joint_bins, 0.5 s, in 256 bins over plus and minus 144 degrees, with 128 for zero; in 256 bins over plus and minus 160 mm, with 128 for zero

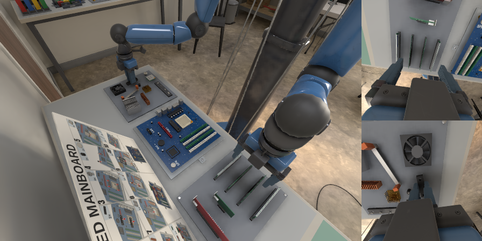R joints 28 8 85 0 -93 -36, 439 -409 28, 0 0 -100, 14 -99 0, 15. L joints 8 -3 116 0 -113 -8, 399 262 126, 0 0 -100, 0 -100 0, 94. Torso joints 786. Base. Camera 675 271 556, -40 -47 -78, -78 62 3

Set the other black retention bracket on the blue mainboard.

124 125 139 128 120 125 24 128 128 128 128 128 128 255 128 128 128 128
